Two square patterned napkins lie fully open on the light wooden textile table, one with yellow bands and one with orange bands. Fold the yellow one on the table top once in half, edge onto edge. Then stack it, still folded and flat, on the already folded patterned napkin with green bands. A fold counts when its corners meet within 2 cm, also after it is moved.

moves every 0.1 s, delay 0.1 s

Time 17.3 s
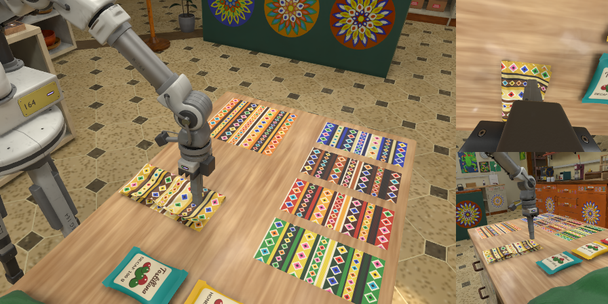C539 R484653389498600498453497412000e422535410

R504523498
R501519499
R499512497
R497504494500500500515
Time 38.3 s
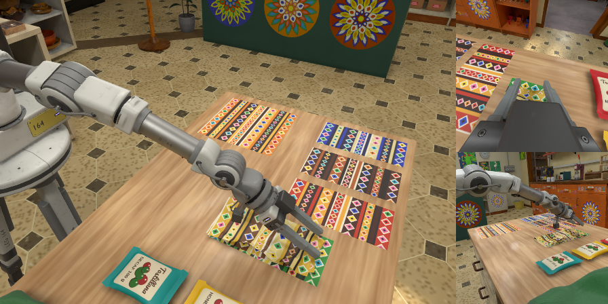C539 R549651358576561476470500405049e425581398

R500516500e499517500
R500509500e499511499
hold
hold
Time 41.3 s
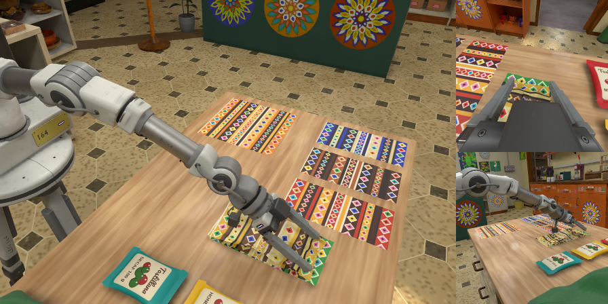C539 R546653356574560470462500407073e425582401

R464494527501505502500
R457501528501507502500
R458502527501507502500
R467501522500506502500
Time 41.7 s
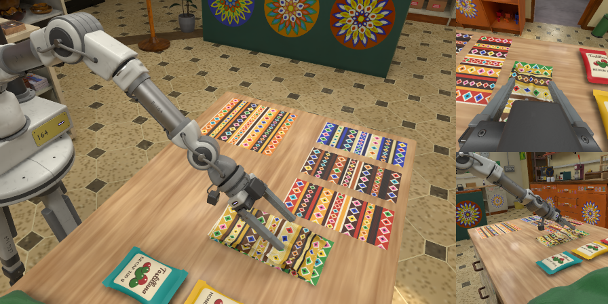C539 R529651368570563465455500411072e425559422

R477501515500504501497
R488502509500502501500
hold
hold
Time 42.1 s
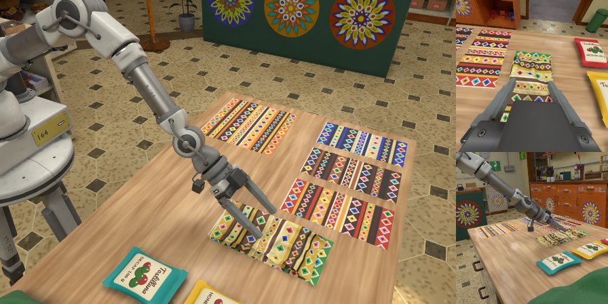C539 R523651372568563463452500412069e425555430

hold
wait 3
R500507500
R500515499500499500500
R500519499
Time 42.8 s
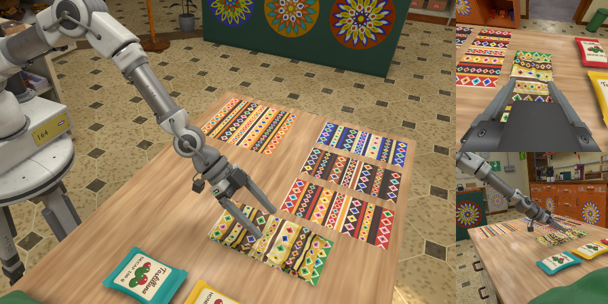C539 R523652372567564463452500412069e425556430

R500517499
R501514500
R501512499
R507507496
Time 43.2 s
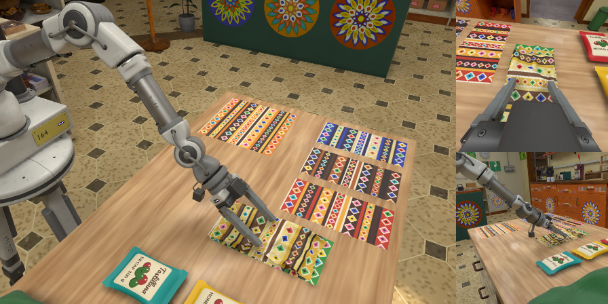C539 R523659371568564463452500412069e428561430

R514503492
R522501488
R527501486500499500500
R531501485
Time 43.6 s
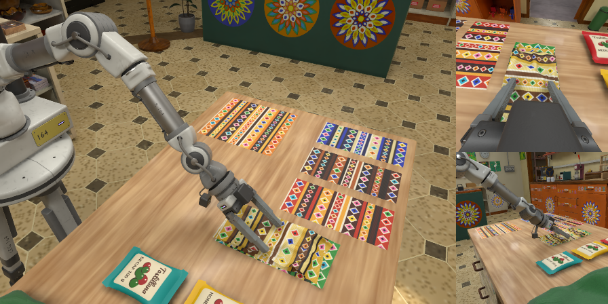C539 R528660369568564463452500412069e429565426

R532501484
R531501484
R529501484
R524501487
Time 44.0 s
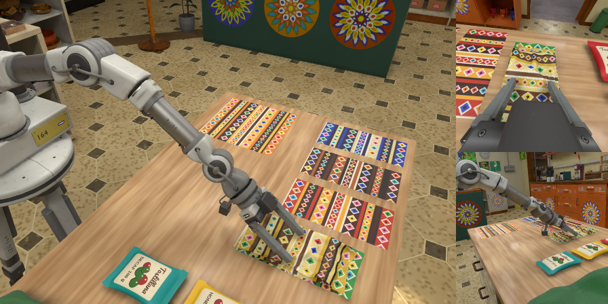C539 R541660362568564464453500412069e430577415

R518501490500499500500
R510501495
hold
hold
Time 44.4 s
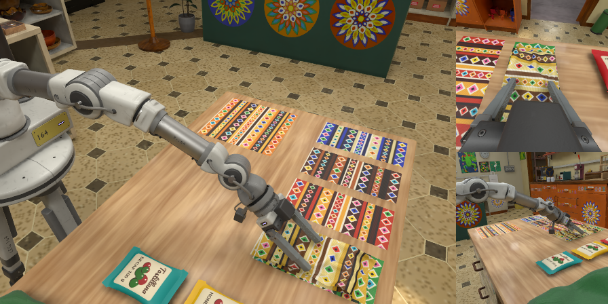C539 R548660358568564464454500411069e430590409

hold
hold
R498491501
R495480503
R489468506501500501500
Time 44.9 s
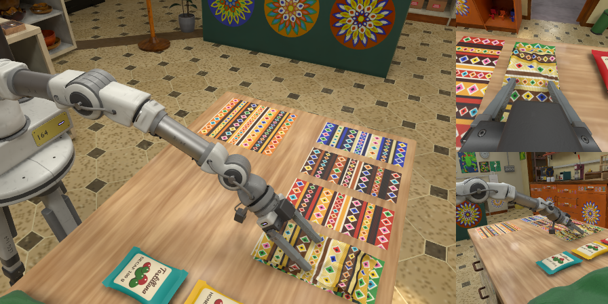C539 R548660358568564464454500411069e430588409

R481465510502500503504
R469466516504500507500
R458470522505500510500
R451472526506500512500
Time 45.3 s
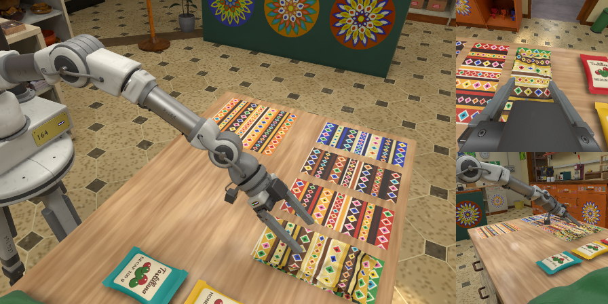C539 R541647362566567466454500411073e426568411

R449473526506500513504
R450474526506500513500
R450474526507500513500
R451475525507500512500
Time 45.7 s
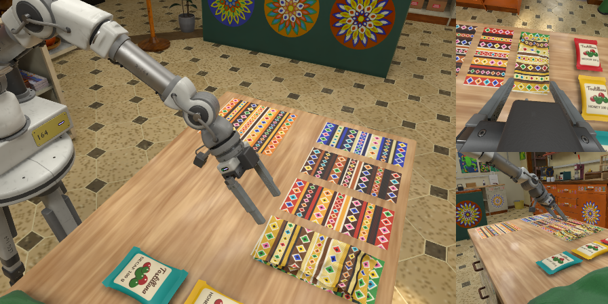C539 R521636372554579472454500411077e415545414

R455477522506500512503e470468501
R464482518504500510500e476477501
R475487513503500507500
R487494507502500504500
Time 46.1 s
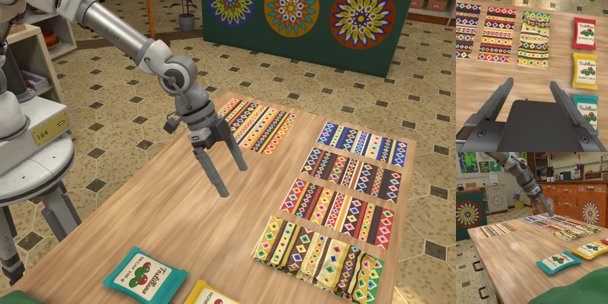C539 R503626382542588478454500411080e403532415

hold
hold
R500500500
hold
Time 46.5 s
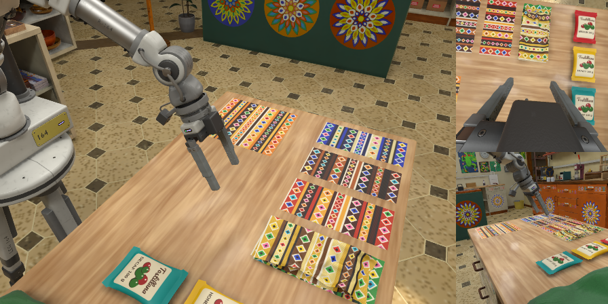C539 R500625383539590480454500411080e401530416

hold
hold
hold
hold
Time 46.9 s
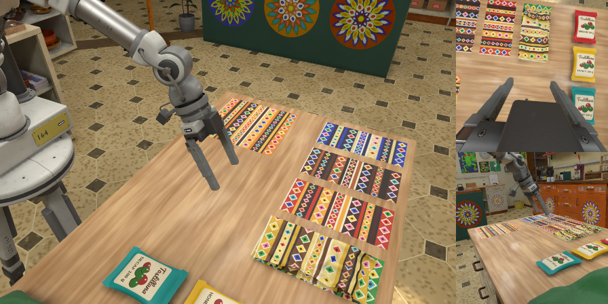C539 R500625383539590480454500411080e401530415

hold
hold
hold
hold
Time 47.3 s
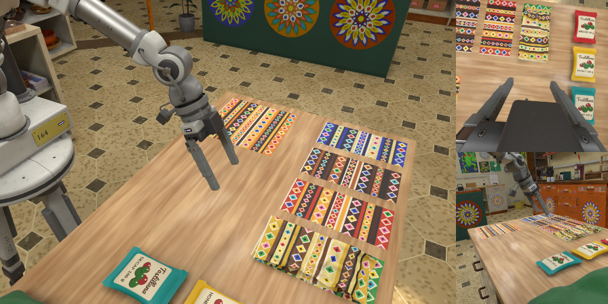C539 R500625383539590480454500411080e401530415

done
